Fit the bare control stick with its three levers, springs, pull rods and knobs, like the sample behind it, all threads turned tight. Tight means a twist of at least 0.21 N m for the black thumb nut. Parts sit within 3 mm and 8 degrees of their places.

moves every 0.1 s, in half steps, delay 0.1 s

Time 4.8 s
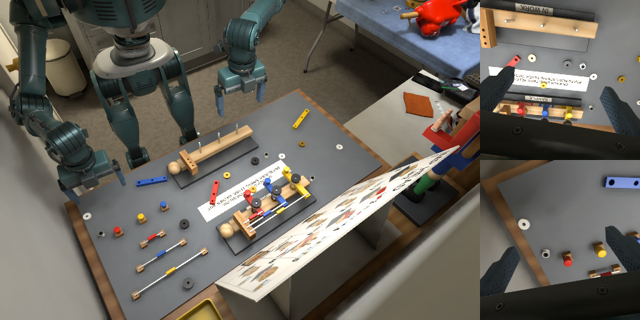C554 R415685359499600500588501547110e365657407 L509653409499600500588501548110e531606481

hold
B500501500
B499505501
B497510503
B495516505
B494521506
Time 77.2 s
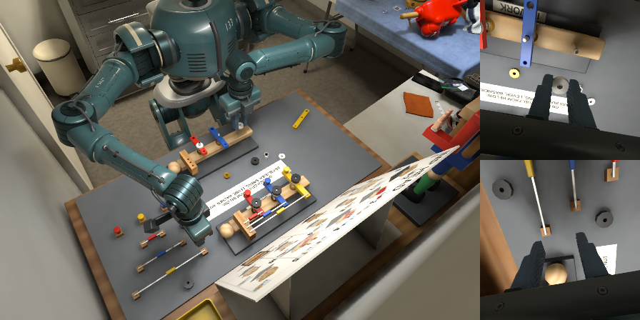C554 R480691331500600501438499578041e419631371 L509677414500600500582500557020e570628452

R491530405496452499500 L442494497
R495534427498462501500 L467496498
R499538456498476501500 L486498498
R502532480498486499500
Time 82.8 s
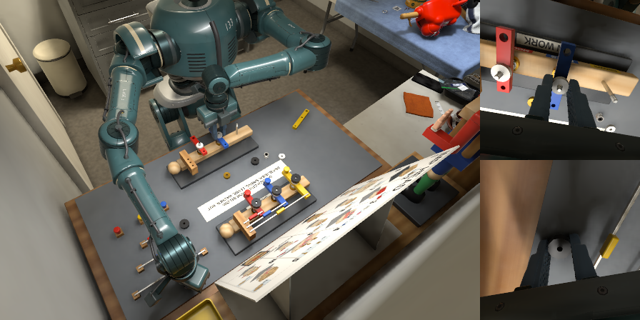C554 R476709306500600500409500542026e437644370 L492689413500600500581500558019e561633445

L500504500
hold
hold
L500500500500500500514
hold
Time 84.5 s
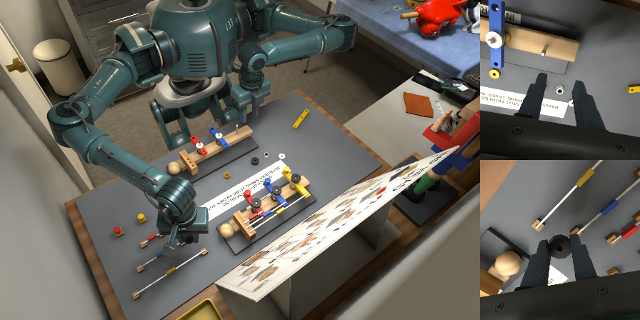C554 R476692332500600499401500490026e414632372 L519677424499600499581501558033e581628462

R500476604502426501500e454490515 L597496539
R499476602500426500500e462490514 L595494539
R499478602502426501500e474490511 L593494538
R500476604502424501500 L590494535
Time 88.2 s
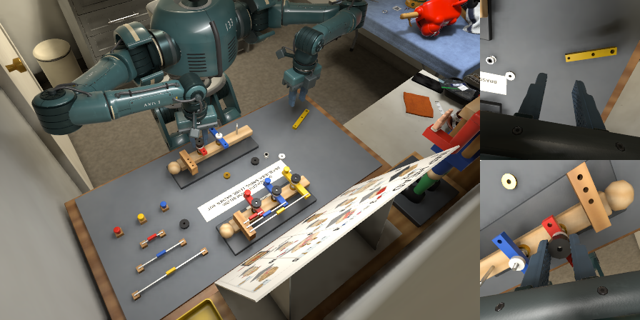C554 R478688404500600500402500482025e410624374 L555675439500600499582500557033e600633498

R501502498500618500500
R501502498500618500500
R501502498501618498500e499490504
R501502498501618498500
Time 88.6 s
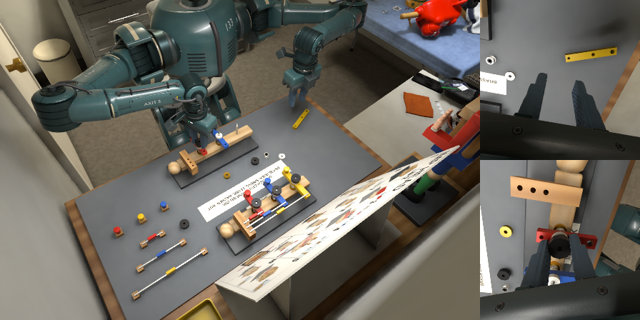C554 R478688404500600500423500564025e410623375 L555675439500600500582500557033e600633498

R501502498500618500500
R501502498500618500500e499490502
R499502498500620500500
R499502498500618500500e499488504
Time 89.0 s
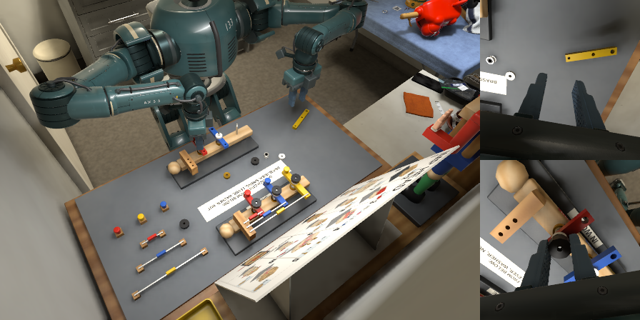C554 R478688404500600500498500600025e410620375 L555675439500600499582500557033e600633498

R499502498500618500500
R499502498500618500500e501488504
R499502498500620500500
R499502498500620500500
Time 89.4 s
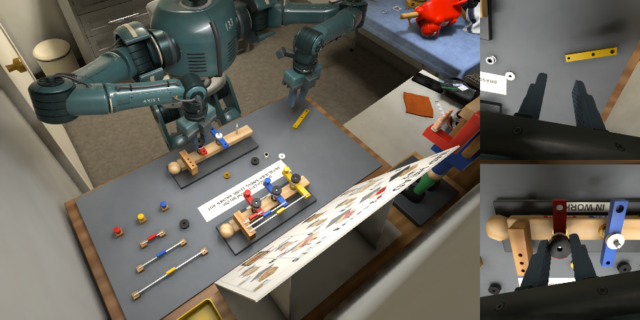C554 R478688404500600500575500566025e410618376 L555675439500600499582500557033e600633498

R498502499500620500500e501486504
R498502499500618500500
R498502499500618500500
R498502499500618500500e500486506
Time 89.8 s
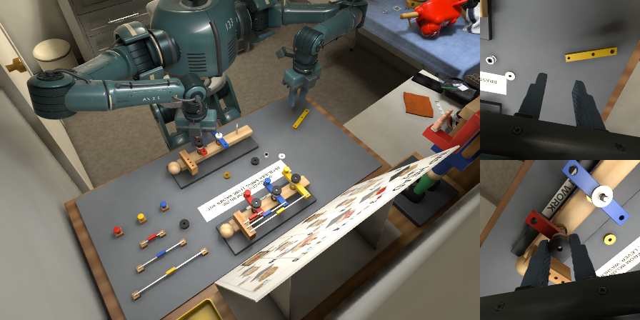C554 R478688404500600500599500485025e410615377 L555675439500600499582500557033e600633498

R498502499500612500500
R500502500500570500500
R500502500500526500500 L501498498
hold
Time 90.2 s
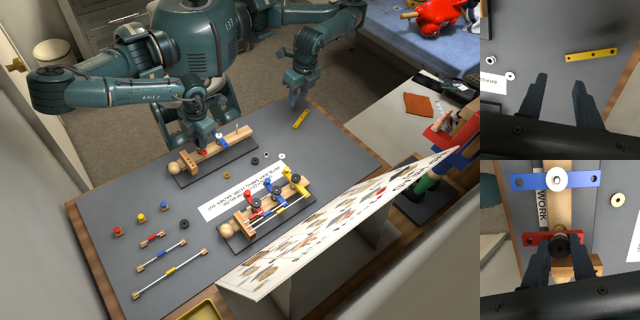C554 R478688404500600500571500429025e410613378 L555675439500600499582500557033e600633498

hold
R500502500500452500510
R500502500500402500508e497510495
R500502500500380500500
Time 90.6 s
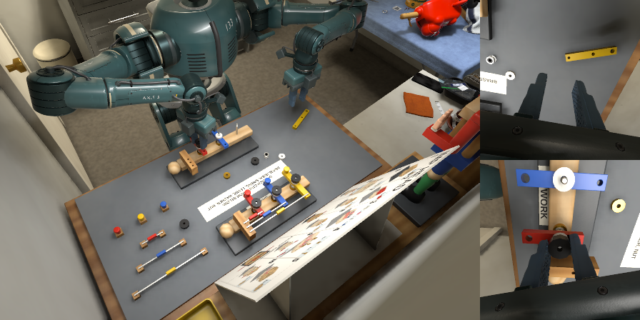C554 R478688404500600500584500446030e410613377 L555675438500600499582500557033e600633498

R500500500500380500500
R500500500500380500500e497510497
R500500500500382500500
R502498501500382500500
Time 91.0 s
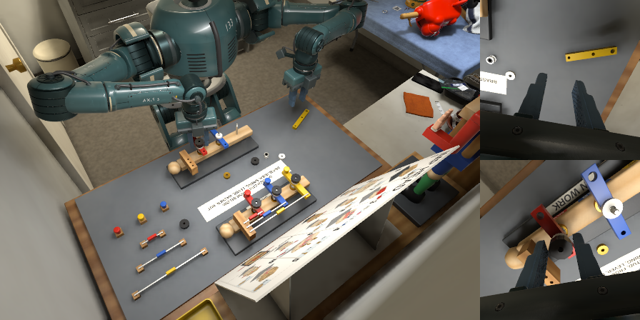C554 R478688404500600500595500531033e410616376 L555675438500600500582500557033e600633498

R500500500500384500500e499510496
R500500500500382500500
R500500500500382500500
R500500500500382500500e499510498
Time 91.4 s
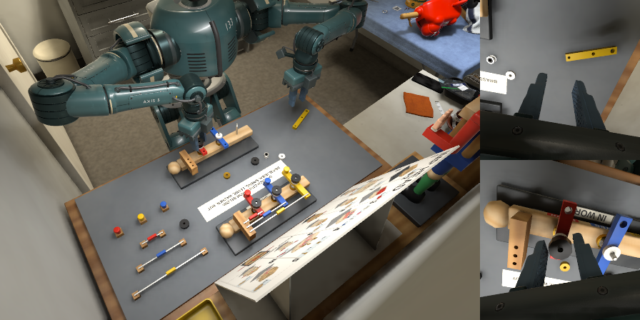C554 R478688404500600500548500588033e410619376 L555675438500600499582500557033e600633498

R500500500500382500500
R500500500500382500500
R500500500500382500500e501506498
R500500500500382500500
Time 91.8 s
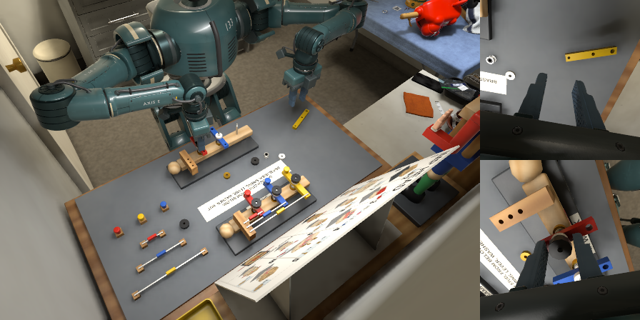C554 R478688404500600500454500589033e410621375 L555675438500600500582500557033e600633498

R500500500498382499500
R500500500498380499500e499508498
R500500500500380500500
R500500500500384500500
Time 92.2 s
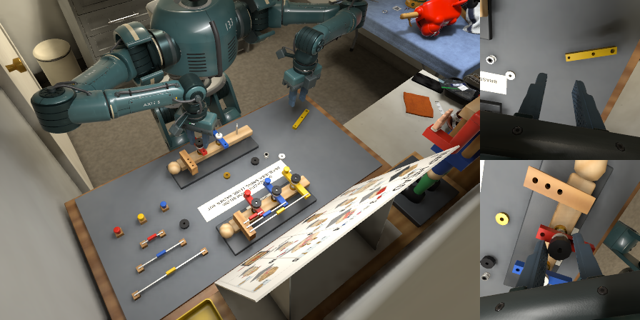C554 R478688404500600500405500532033e410623374 L555675438500600499582500557033e600633498

R500500500500384500500e498506499
R500500500500382500500
R500500500500382500500
R500500500500382500500e499508498 L500500500
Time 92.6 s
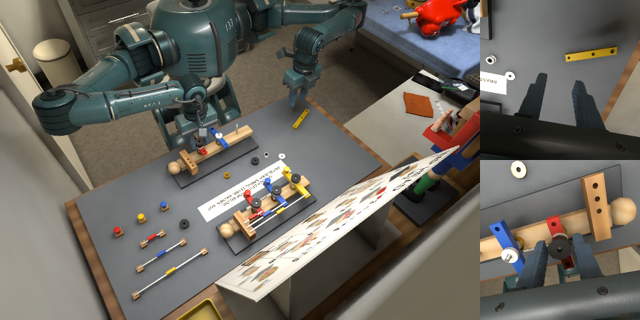C554 R478688404500600500420500440033e409625374 L555675438500600500582500557033e600633498

R500500500500380500500
R500500500500380500500e502506499
R500500500500388500500
R500500500500430500500
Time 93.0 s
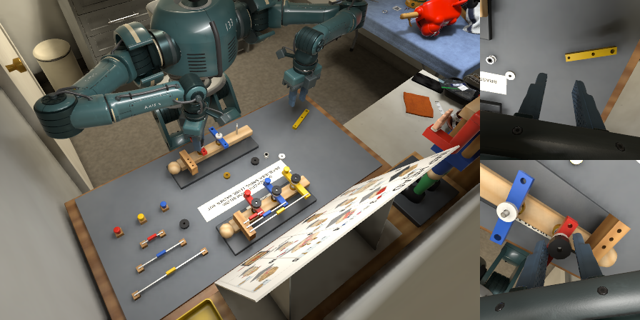C554 R478688404500600500495500400033e410627374 L555675438500600499582500557033e600633498

hold
R500500500500496500500
hold
hold
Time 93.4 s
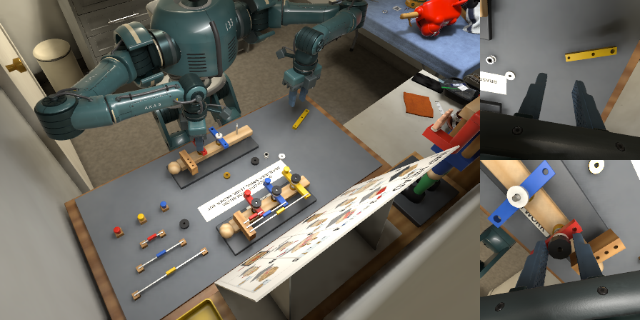C554 R478688404500600500515500401033e410627373 L555675438500600500582500557033e600633498

R500500500500550500467e498492501
R500500500500598500500
R500500500500618500500
R501500498500618500500e499490502
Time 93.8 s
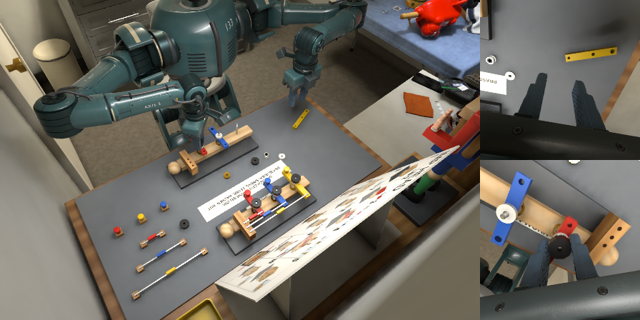C554 R478688404500600500470500404027e410626374 L555675439500600500582500557033e600633498

R501500498500618500500
R501500498500618500500
R501500498500620500500e499492502
R501500498500618500500
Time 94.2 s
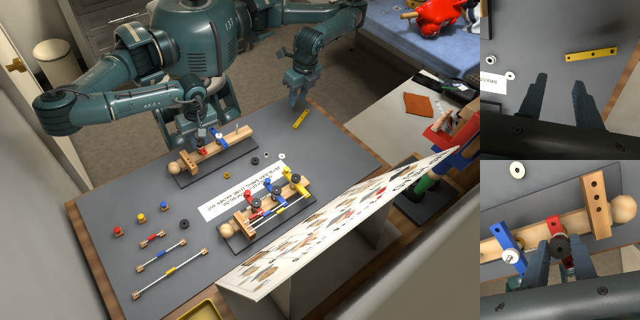C554 R478688404500600500413500451026e409625374 L555675439500600499582500557033e600633498

R501500498500618500500e499486504
R501500498500620500500
R499500498500618500500
R499500498500618500500e501486504
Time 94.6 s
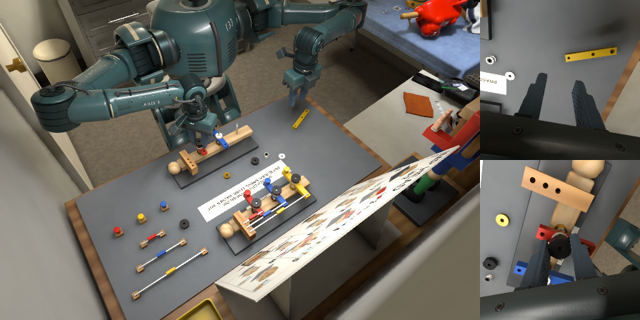C554 R478688404500600500411500545026e409623375 L555675439500600500582500557033e600633498

R499500498499620502500
R499500498499620502500
R499500498502618501500
R499500498500616500500e499488504
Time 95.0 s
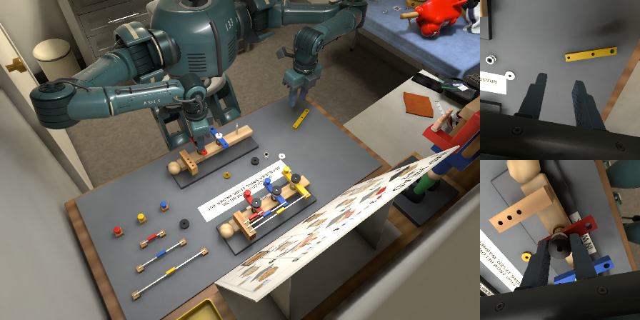C554 R478688404500600500467500594026e410621375 L555675439500600499582500557033e600633498

R498500499500618500500
R498500499502618501500
R498500499502620501500e501486504
R498500499500620500500
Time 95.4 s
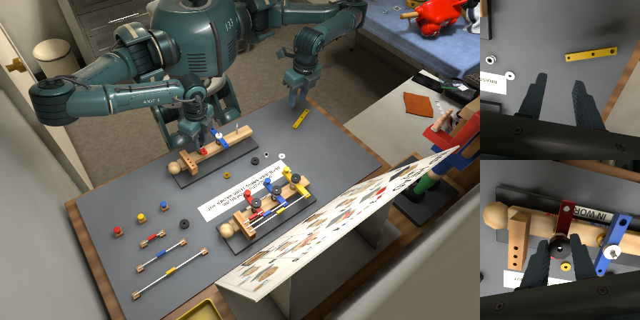C554 R478688404500600500559500580026e410619376 L555675438500600500582500557033e600633498

R498500499500618500500
R498500499500618500500e501488504
R500500500502618501500
R500500500502618501500
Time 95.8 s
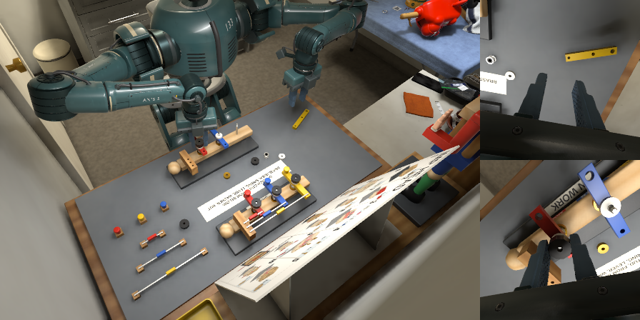C554 R478688404500600500600500506026e410616376 L555675438500600500582500557033e600633498

R500500500500618500500e503484505
R500500500500610500500
R500500500500570500500
hold
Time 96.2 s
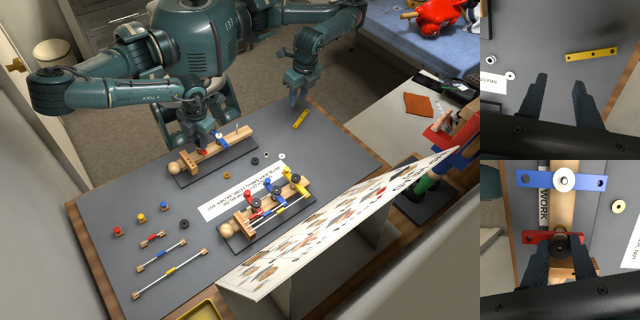C554 R478688404500600500574500432026e410613377 L555675439500600499582500557033e600633498

R500500500500504500500
hold
R500500500500492500510
R500500500500452500507
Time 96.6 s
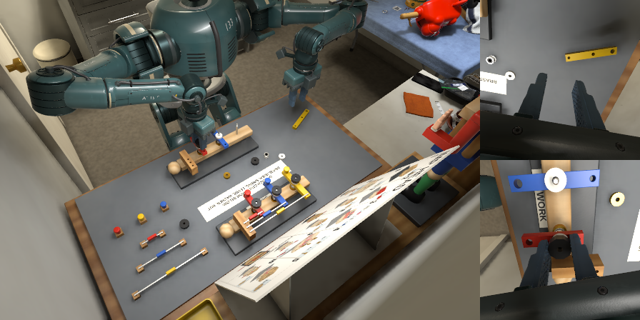C554 R478688404500600500570500429026e410613377 L555675438500600500582500557033e600633498

R500500500500408500500e501506498
R500500500500386500500
R500500500500382500500
R500500500500380500500e499510498
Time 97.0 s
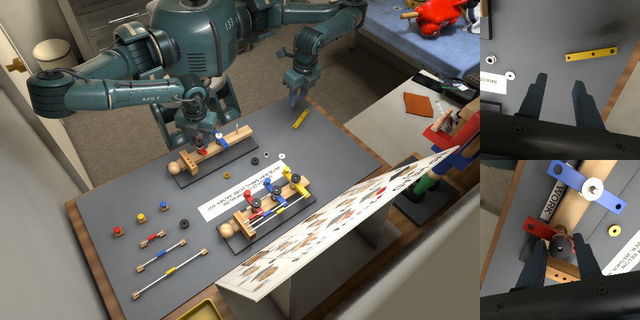C554 R478688404500600500599500487033e410615377 L555675438500600499582500557033e600633498

R501500498498382499500
R500500500498382499500
R500500500500380500500
R500500500499382502500e501508496
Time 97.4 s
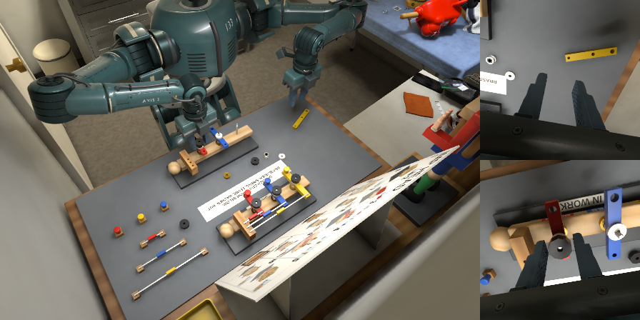C554 R478688404501600500580500559033e410618376 L555675439500600500582500557033e600633498

R500502500500382500500
R500500500500382500500e499508498
R500500500500382500500
R500500500498382499500
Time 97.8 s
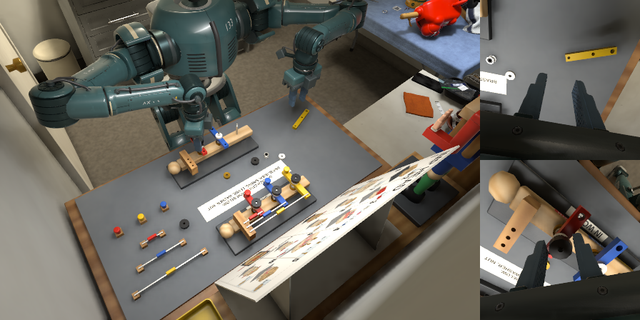C554 R478688404500600500496500600033e409620375 L555675438500600499582500557033e600633498

R500500500498382499500e501506498
R500500500500380500500
R500500500500380500500
R500500500500384500500e501508498
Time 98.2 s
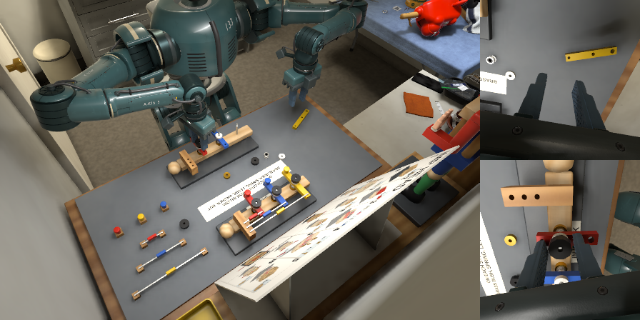C554 R478688404500600500421500561033e409622375 L555675438500600499582500557033e600633498

R500500500498382499500
R500500500498382499500
R500500500500380500500e500504500
R500500500500382500500
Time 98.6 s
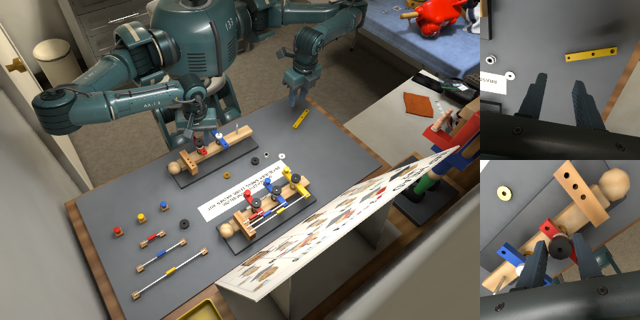C554 R478688404500600500402500479033e409624374 L555675438500600500582500557033e600633498

R500500500500384500500
R498500499500382500500
R500500500500380500500e501506498
R500500500498380499500
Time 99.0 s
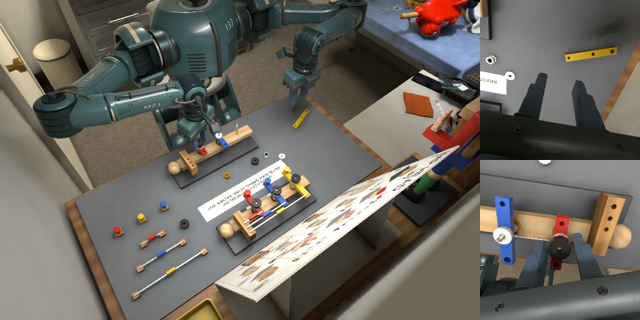C554 R478688404500600500453500412033e409626374 L555675438500600500582500557033e600633498

R500500500498390499500
R500500500500430500500
R500500500500474500500
hold
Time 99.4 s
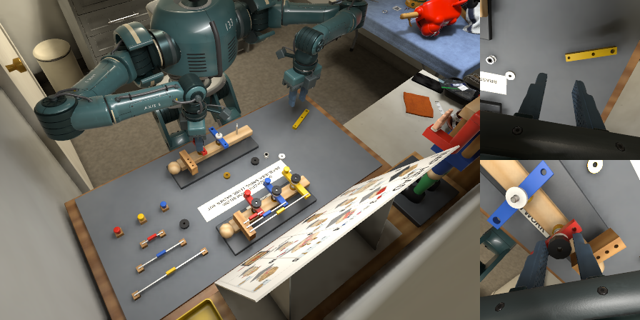C554 R478688404500600500513500401033e409628373 L555675438500600499582500557033e600633498

hold
R500500500500550500467e499490502
R500500500502598501500
R502500501500618500500
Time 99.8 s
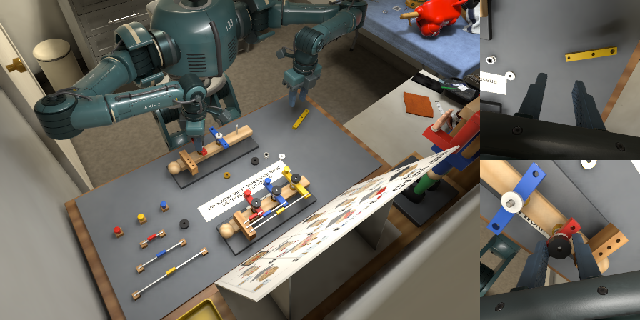C554 R478688404500600500491500400028e409627374 L555675438500600500582500557033e600633498

R501500498500618500500e499490502
R501500498500618500500
R501500498500618500500
R501500498500618500500e499488502
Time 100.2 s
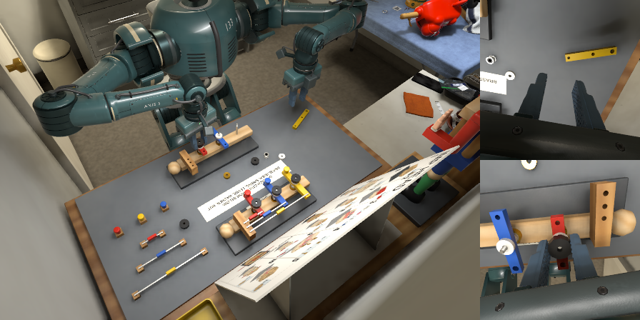C554 R478688404500600500425500433026e410625374 L555675439500600499582500557033e600633498

R501500498500618500500
R501500498500618500500
R501500498500618500500e499492502
R501500498500618500500
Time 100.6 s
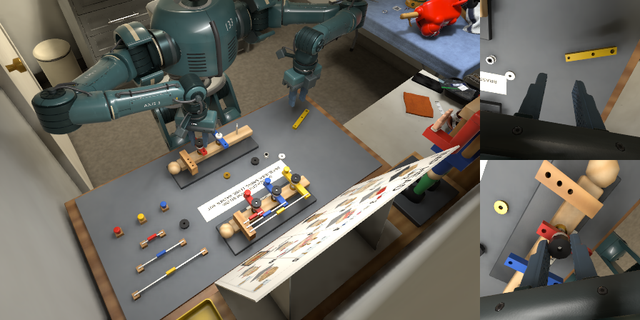C554 R478688404500600500403500525026e410624374 L555675439500600499582500557033e600633498

R499500498500618500500e499488504
R499500498500618500500
R499500498500620500500
R499500498500618500500e501488504
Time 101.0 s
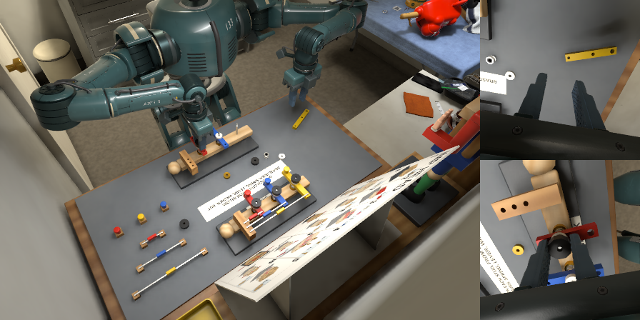C554 R478688404500600500447500585026e410622375 L555675439500600499582500557033e600633498

R499500498500618500500
R499500498502618501500
R498500499502618501500e501488504
R498500499502620501500
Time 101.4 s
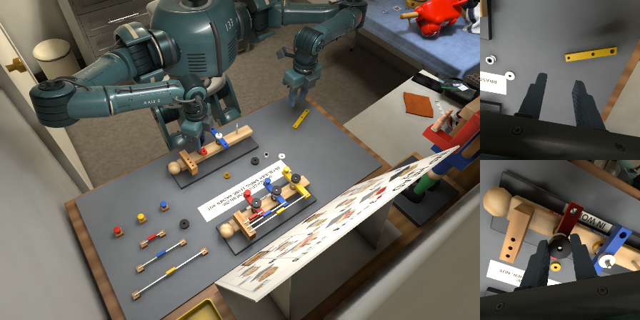C554 R478688404500600500541500591026e410620375 L555675439500600499582500557033e600633498

R498500499500618500500
R498500499500618500500e501486504
R498500499500620500500
R500500500500618500500
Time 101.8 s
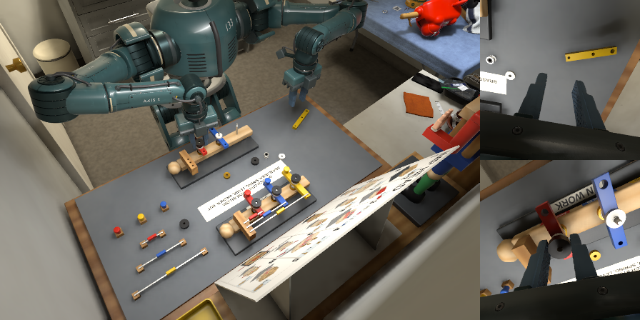C554 R478688404500600500596500527026e410617376 L555675438500600499582500557033e600633498

R500500500500616500500e501488502
R500500500500618500500
R500500500500612500500e501486504
R500500500501570498500
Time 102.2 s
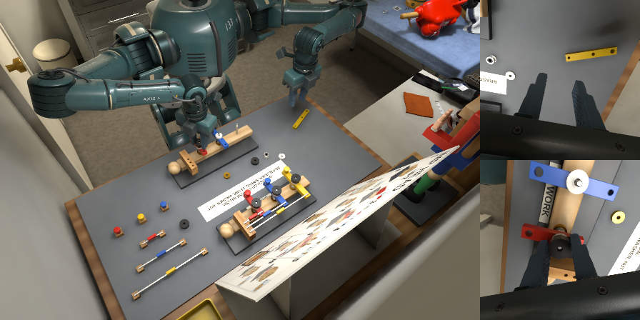C554 R478688404500600500589500454026e410615377 L555675438500600499582500557033e600633498

hold
R500500500500504500500
hold
hold
R500500500500452500510
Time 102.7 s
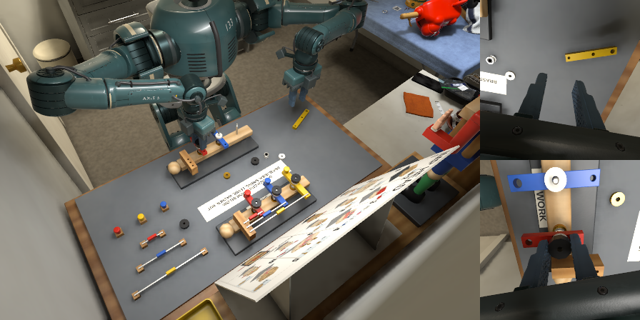C554 R478688404500600500570500429026e410614377 L555675438500600500582500557033e600633498

R500500500500404500507e499508498
R500500500500384500500
R500500500500380500500
R500500500500382500500e499508498
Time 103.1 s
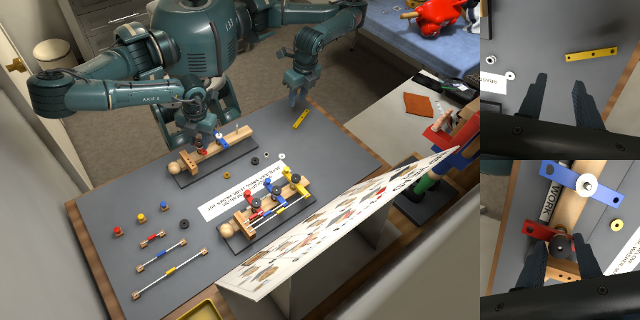C554 R478688404500600500597500477033e410615377 L555675438500600499582500557033e600633498

R500500500500382500500
R500500500500382500500
R500500500500380500500
R501500498498382499500e501506498
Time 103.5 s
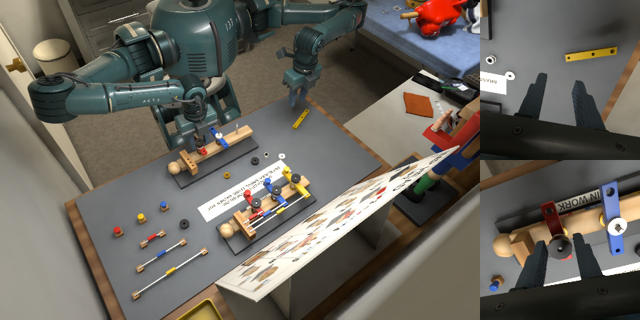C554 R478688404500600500581500559033e410618376 L555675439500600499582500557033e600633498

R500500500498380499500
R500500500500382500500
R500500500500382500500e501510498
R500500500500382500500
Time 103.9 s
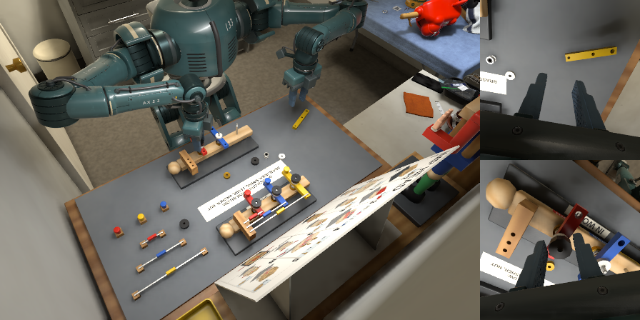C554 R478688404500600500506500600033e409620375 L555675439500600499582500557033e600633498

R500500500498382499500
R500502500498382499500e501506498
R500500500500382500500
R500500500500382500500
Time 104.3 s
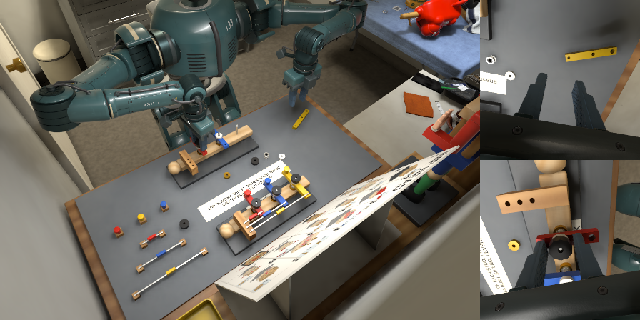C554 R478688404500600500428500569033e409622375 L555675438500600500582500557033e600633498

R500500500500382500500e501508498
R500500500498382499500
R500500500498382499500
R500500500500382500500e501508498
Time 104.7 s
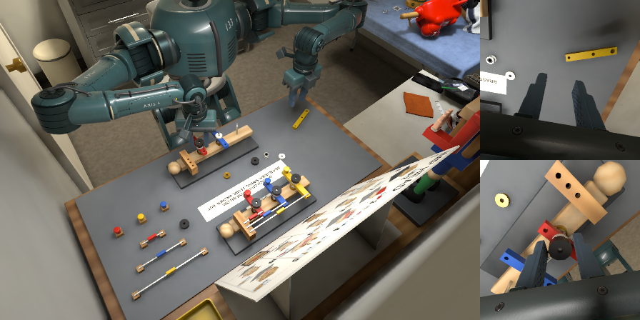C554 R478688404500600500401500490033e409624374 L555675438500600499582500557033e600633498

R500500500500380500500
R500500500500382500500
R500500500500382500500e500504500
R500500500498382499500
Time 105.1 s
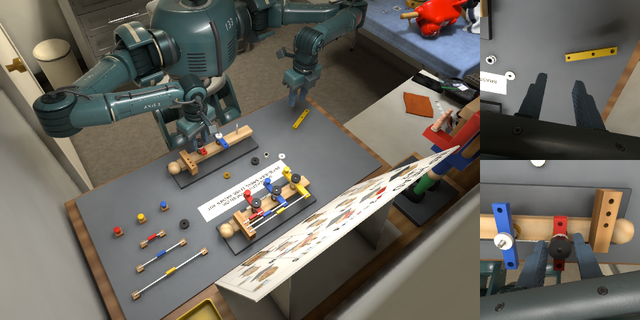C554 R478688404500600500444500417033e409626374 L555675438500600499582500557033e600633498

R500500500498388499500
R500500500500430500500
hold
R500500500500496500500
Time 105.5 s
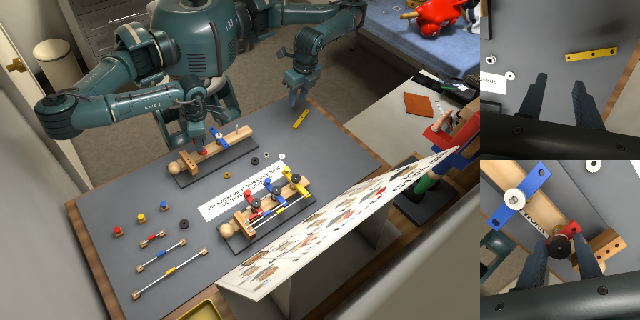C554 R478688404500600500513500401033e409628373 L555675438500600500582500557033e600633498

hold
hold
R500500500500550500467e499490502
R500500500500598500500
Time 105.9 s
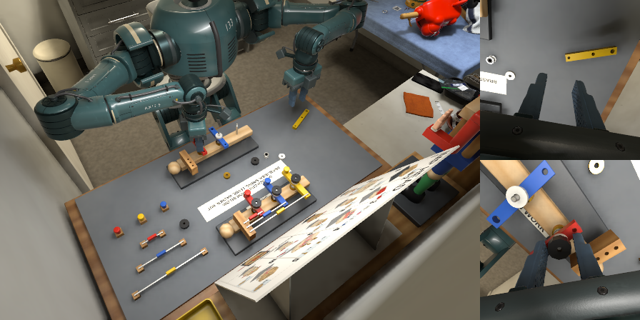C554 R478688404500600500515500401033e409628373 L555675438500600499582500557033e600633498

R500500500500618500500
R501500498500618500500e499490502
R501500498500618500500
R501500498500618500500
